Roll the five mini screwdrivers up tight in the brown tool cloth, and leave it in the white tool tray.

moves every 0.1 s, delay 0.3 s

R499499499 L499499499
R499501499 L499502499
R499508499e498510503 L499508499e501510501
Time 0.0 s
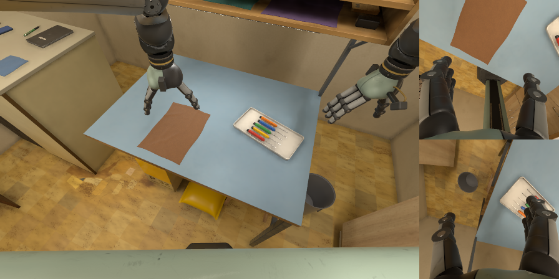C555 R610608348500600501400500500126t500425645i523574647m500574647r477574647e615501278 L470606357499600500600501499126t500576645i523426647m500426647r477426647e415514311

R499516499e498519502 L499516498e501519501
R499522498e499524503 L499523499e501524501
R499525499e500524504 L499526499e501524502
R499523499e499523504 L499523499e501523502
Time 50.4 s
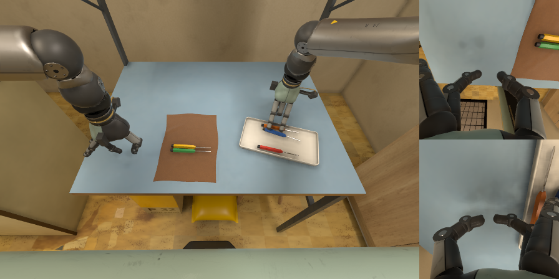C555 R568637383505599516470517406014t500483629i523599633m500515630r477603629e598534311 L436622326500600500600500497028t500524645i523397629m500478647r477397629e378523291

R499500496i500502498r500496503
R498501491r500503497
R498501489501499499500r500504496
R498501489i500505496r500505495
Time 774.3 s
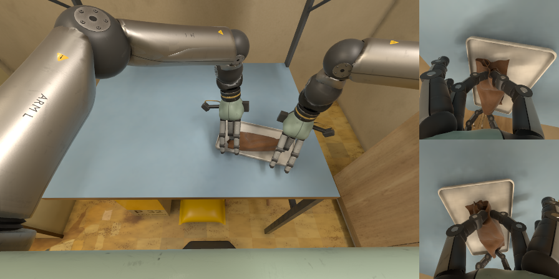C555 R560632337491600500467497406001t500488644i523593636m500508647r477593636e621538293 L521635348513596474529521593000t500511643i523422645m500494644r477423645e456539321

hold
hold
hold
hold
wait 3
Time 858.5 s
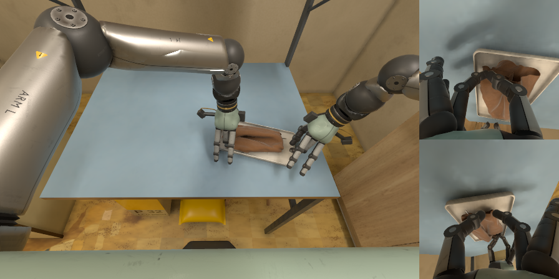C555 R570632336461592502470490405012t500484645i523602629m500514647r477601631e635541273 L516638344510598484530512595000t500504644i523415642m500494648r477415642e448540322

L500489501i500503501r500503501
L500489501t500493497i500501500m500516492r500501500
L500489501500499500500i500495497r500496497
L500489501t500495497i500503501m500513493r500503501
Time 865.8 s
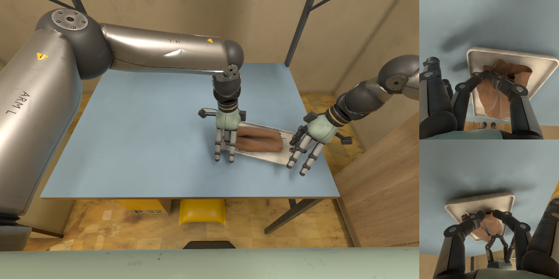C555 R570632336461592502470490405012t500484645i523602629m500514647r477601631e635541273 L518639346511599488529508595000t500505644i523410639m500495648r477415642e447541322

L499495499i500501500
L500493499
L500491499i500504502
L500491499i500505503
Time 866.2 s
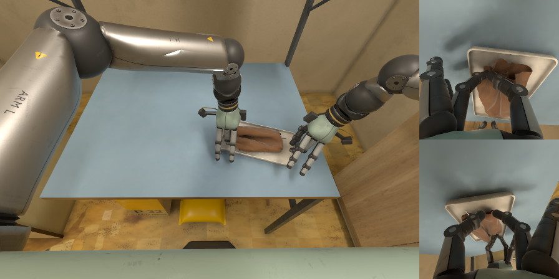C555 R570632336461592502470490405012t500484645i523602629m500514647r477601631e635541273 L518638346511599488529508595000t500505644i523413641m500495648r477415642e447540322

L500491499500500501500i500505503
L500490500i500504502
L500490500500501500500i500502500
L500493500t500495498i500500499m500512494
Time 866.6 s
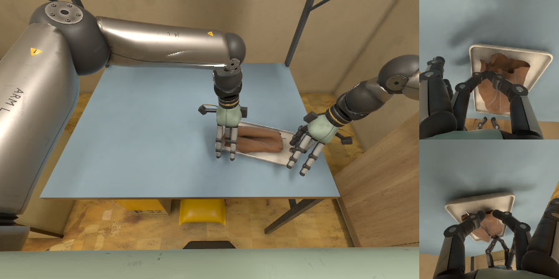C555 R570632336461592502470490405012t500484645i523602629m500514647r477601631e635541273 L518635346511599488529509595000t500505644i523417643m500495648r477415642e447538322

Li500495497m500511494r500493495
L499499499t500496498i500501501m500509494r500496498
Lt500496498i500505502m500509495r500498498
Li500507503m500510495r500501500
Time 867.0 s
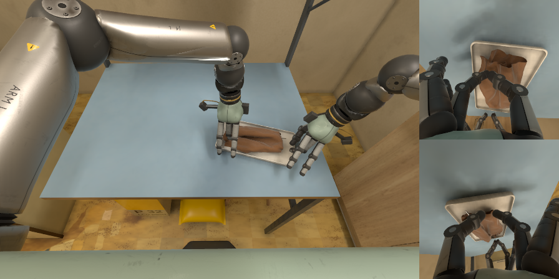C555 R570632336461592502470490405012t500484645i523602629m500514647r477601631e635541273 L518631347510599487530509595000t500506644i523420644m500494648r477415642e448536322

Lt500499499m500506497r500501500
Li500495498r500501501
L499498499500501500500i500492496m500505497r500501500
L499496499501507500500t500501499i500489494m500502498r500496497
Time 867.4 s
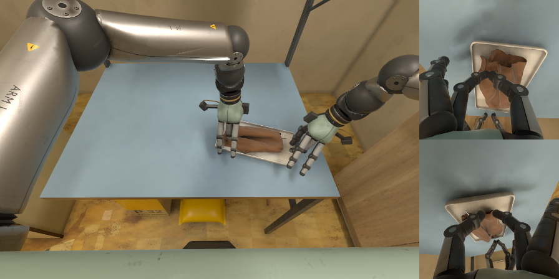C555 R570632336461592502470490405012t500484645i523602629m500514647r477601631e635541273 L518631347510599487530509595000t500507645i523424645m500494648r477414641e448536322

L499493499501514500500t500507500i500486492m500495499r500491494
L499492498501517500500t500510500i500482488m500491500r500487491
L499493498502518500500i500484489m500491500r500487490
L498495497502518500500
L498496497501518500500m500498500
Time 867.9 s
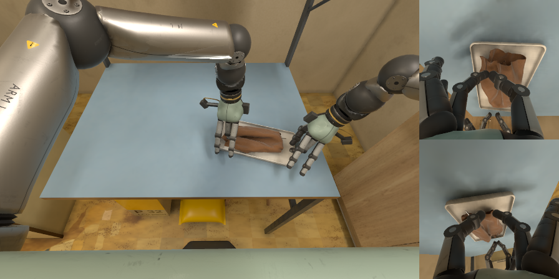C555 R570632336461592502470490405012t500484645i523602629m500514647r477601631e635541273 L518630347509599487540508591000t500509644i523413640m500493647r477411639e450534321

L499498497501518500500t500501500
L499498497501518499500r500499499
L498498497502518499500t500499500m500501500
L498499497502518500500
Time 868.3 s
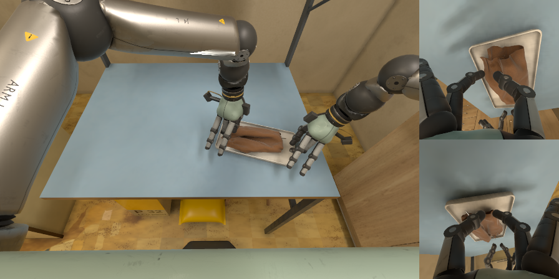C555 R570632336461592502470490405012t500484645i523602629m500514647r477601631e635541273 L518628346505599487563507577015t500517644i523397629m500484647r477399630e452530320

L499499497501518500500m500501500
L499499496501517500500m500501500
L498499496502517500500
L498499497502518500500t500499501
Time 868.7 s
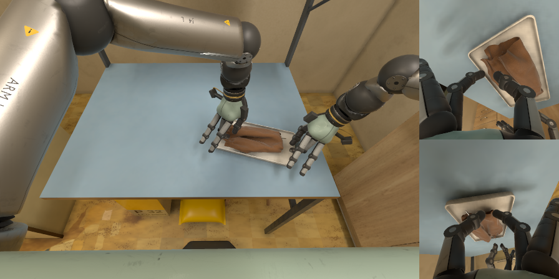C555 R570632336461592502470490405012t500484645i523602629m500514647r477601631e635541273 L518628345502599488582505557014t500517644i523397629m500485647r477398629e455527319

L498499497501518500500
L498499496501518500500
L498499497501517499500
L498499497502517499500
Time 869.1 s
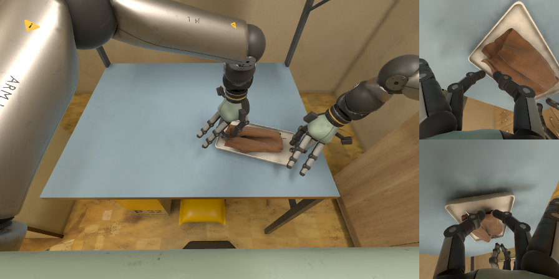C555 R570632336461592502470490405012t500484645i523602629m500514647r477601631e635541273 L517627345499599490594504534013t500516644i523397629m500486647r477398629e457524317

L498500497502518500500
L498501497501518500500
L498503497501515500500
L499505497501513500500
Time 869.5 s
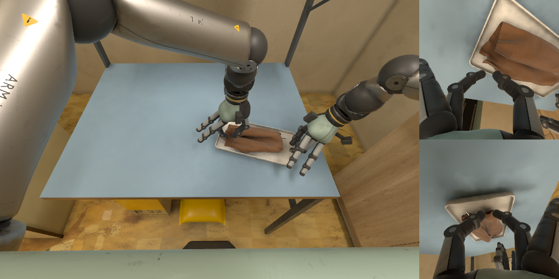C555 R570632336461592502470490405012t500484645i523602629m500514647r477601631e635541273 L517627344497600492600503507012t500515645i523397629m500486647r477398629e458522316

L499506498501511500500
L498507499501509500500
L499508499501508499500
L500509498501507499500
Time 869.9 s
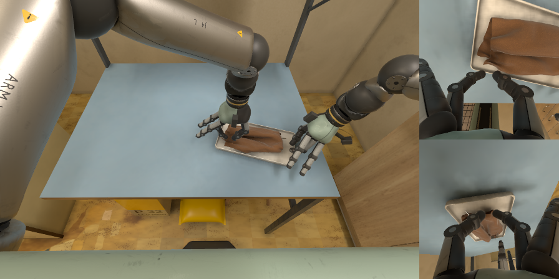C555 R570632336461592502470490405012t500484645i523602629m500514647r477601631e635541273 L517629343495600494599504484012t500515645i523397629m500486647r477398629e460520315

L499505499500504500500
L499501499
hold
hold
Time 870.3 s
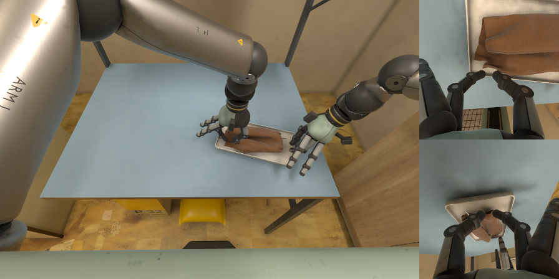C555 R570632336461592502470490405012t500484645i523602629m500514647r477601631e635541273 L516633343495600496596504471012t500515645i523397629m500486647r477398629e461521315

L499500499
L499503499500500499500
L500505499500500498500
L500505499500500498500
L500504499500500498500
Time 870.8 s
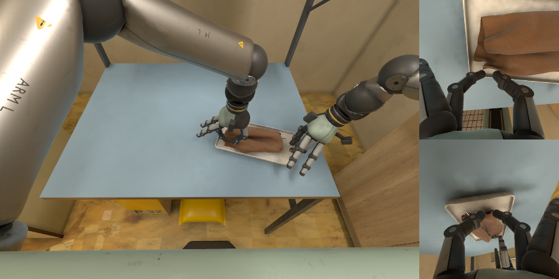C555 R570632336461592502470490405012t500484645i523602629m500514647r477601631e635541273 L516633343495600496595504470012t500515645i523397629m500486647r477398629e462521315

L500504499500500498500
L500504499
L500504499
L499503499
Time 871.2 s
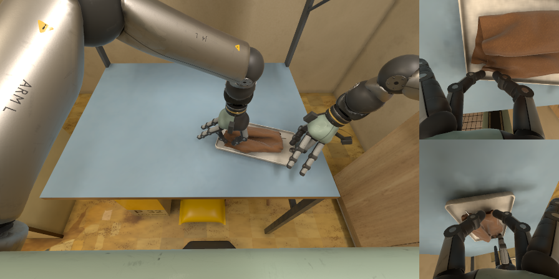C555 R570632336461592502470490405012t500484645i523602629m500514647r477601631e635541273 L517636343497600496595502470012t500515645i523397629m500486647r477398629e461523316

L499502499
L499502499
L499502499e499509503
L499502499
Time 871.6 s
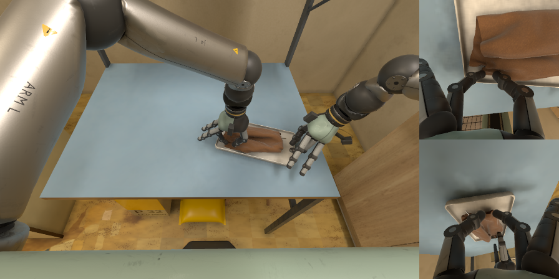C555 R570632336461592502470490405012t500484645i523602629m500514647r477601631e635541273 L517638343498600496595500470012t500515645i523397629m500486647r477398629e460525317

hold
L499499499t500501500
hold
hold
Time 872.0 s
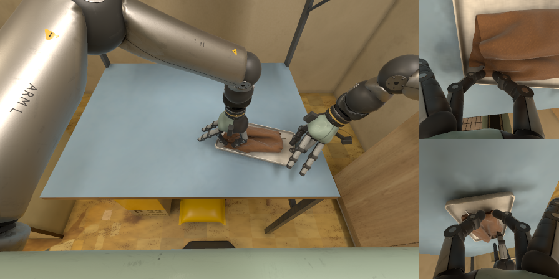C555 R570632336461592502470490405012t500484645i523602629m500514647r477601631e635541273 L517639343499600495595500470012t500515645i523397629m500486647r477398629e459527317

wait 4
L499500499
hold
L497500499
L495501499t500501500
L494501499
L494500499
L494500499
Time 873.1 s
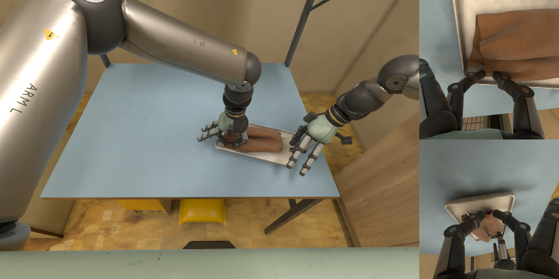C555 R570632336461592502470490405012t500484645i523602629m500514647r477601631e635541273 L517639343498600496595500470012t500516645i523397629m500486647r477398629e459527318

L494501499
L495501499
L495500499t500499500
L496500499
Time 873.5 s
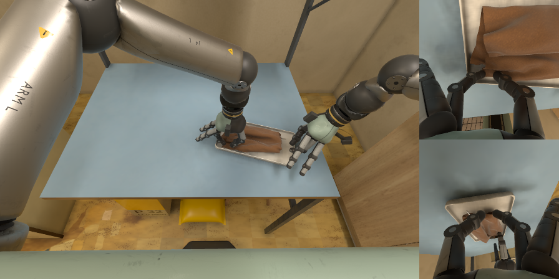C555 R570632336461592502470490405012t500484645i523602629m500514647r477601631e635541273 L515639343499600496595500470013t500516645i523397629m500486647r477398629e458526318

hold
hold
L499497499t500499500
L499496499
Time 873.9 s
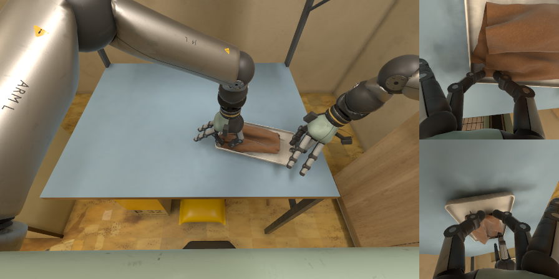C555 R570632336461592502470490405012t500484645i523602629m500514647r477601631e635541273 L514639343499600496595500470013t500516645i523397629m500486647r477398629e456526318

L500496499
L501497498
hold
hold
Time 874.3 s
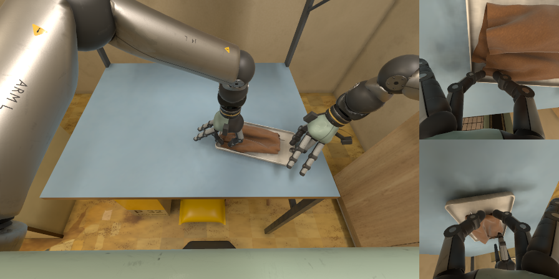C555 R570632336461592502470490405012t500484645i523602629m500514647r477601631e635541273 L514638343498600496595500470012t500516645i523397629m500486647r477398629e456525318

hold
L501498499t500503500m500497500
L503497498499500499500t500507500m500494500
L503498498t500508500m500492500
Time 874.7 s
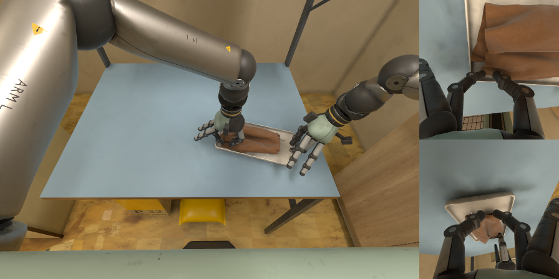C555 R570632336461592502470490405012t500484645i523602629m500514647r477601631e635541273 L514638343498600496595500470012t500515645i523397629m500486647r477398629e457525318

L502499498
hold
hold
L499501499
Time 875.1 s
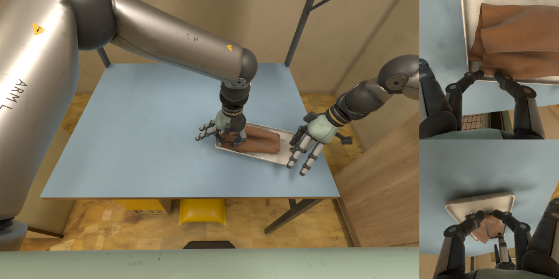C555 R570632336461592502470490405012t500484645i523602629m500514647r477601631e635541273 L515637343499600495595499470021t500520645i523397629m500482647r477398629e457525318

L499503499
hold
hold
hold
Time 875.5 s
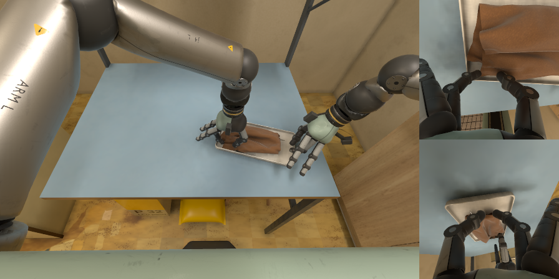C555 R570632336461592502470490405012t500484645i523602629m500514647r477601631e635541273 L516637342499600495595499470028t500523645i523397629m500478647r477398629e457525318

L499500499
L499502499501500501500
L499504499
L500503499
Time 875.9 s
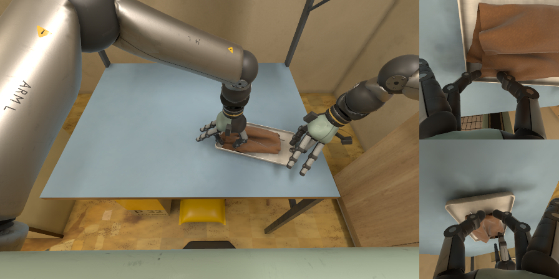C555 R570632336461592502470490405012t500484645i523602629m500514647r477601631e635541273 L516638342499600495595499470028t500523645i523397629m500478647r477398629e458526318

L499502499
hold
Lt500502501
hold
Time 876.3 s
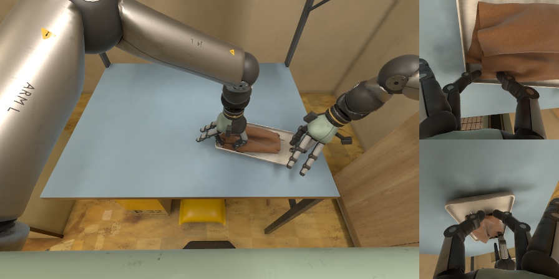C555 R570632336461592502470490405012t500484645i523602629m500514647r477601631e635541273 L516639343498600495595500470027t500523644i523397629m500478647r477398629e458527318

hold
Lt500498501m500503500
Lt500496501m500505500
hold
Lt500495500m500505500
Lt500495500m500505500
Lt500495500m500505500
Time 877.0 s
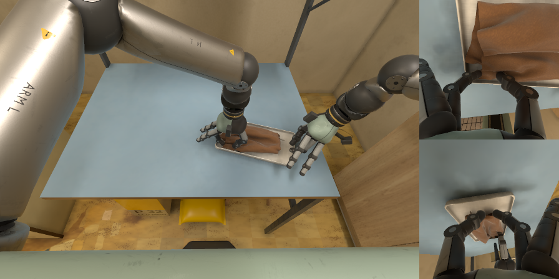C555 R570632336461592502470490405012t500484645i523602629m500514647r477601631e635541274 L516639343499600495595500470026t500522645i523397629m500479647r477398629e458527318

L498501499t500495500m500505500
Lt500496500m500505500
L498502498t500495500m500505500
Lm500506500
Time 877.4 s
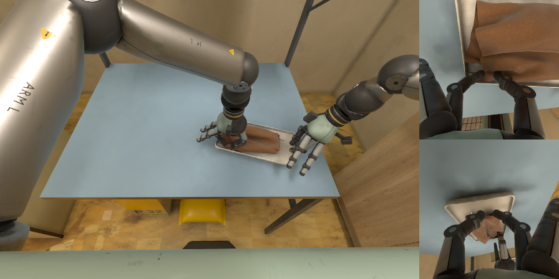C555 R570632336461592502470490405012t500484645i523602629m500514647r477601631e635541274 L516639343499600495595500470014t500517645i523397629m500485647r477398629e458527318

Lt500496500m500506499
Lt500496500m500506499
Lt500496500m500506499
Lt500501500
